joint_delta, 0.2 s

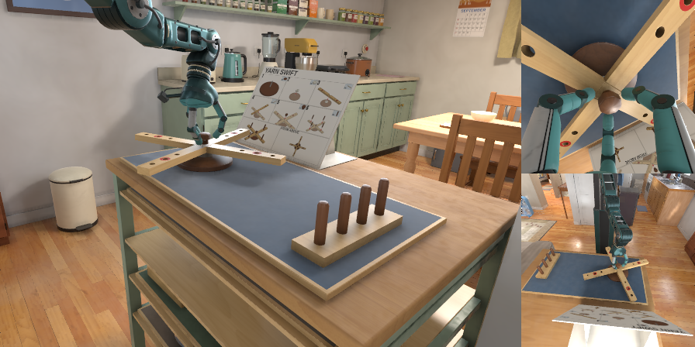R joints -21 45 39 -6 -110 -12, 553 178 96, 19 12 -97, 82 53 23, 46, tips 0 -31 152, 28 16 152, -27 16 152. Torso joints 823. Base. Camera 59 -661 332, 61 72 -34, 77 -63 4

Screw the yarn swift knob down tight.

R491485531374550188501t500500500i499500500m500500500 B500500500
